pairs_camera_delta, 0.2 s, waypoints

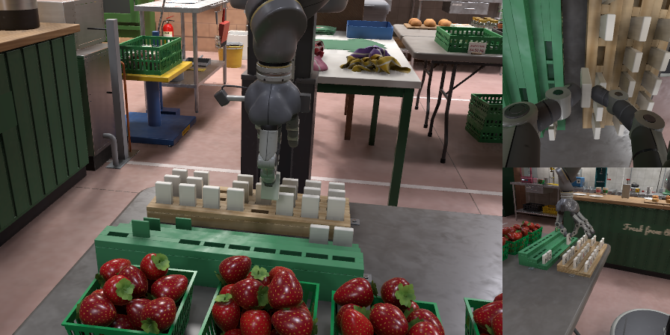R 36 5 929, -1 89 45, 17 -44 88, 9, tips 0 -18 176, 30 120 161, 0 15 178, -30 120 160. Base. Camera 500, 2 -92 -38

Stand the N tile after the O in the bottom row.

position x=+26 y=+26 z=-35 rotation rx=-0.4 ry=+0.0 rz=-0.2 grip=-3 thumb thumb_x=+0 thumb_y=+1 thumb_z=+0 index index_x=+0 index_y=+0 index_z=+0 middle middle_x=+0 middle_y=-2 middle_z=-1 ring ring_x=+0 ring_y=+0 ring_z=+0 | base forward=+0 left=+0 turn_left=+0.0
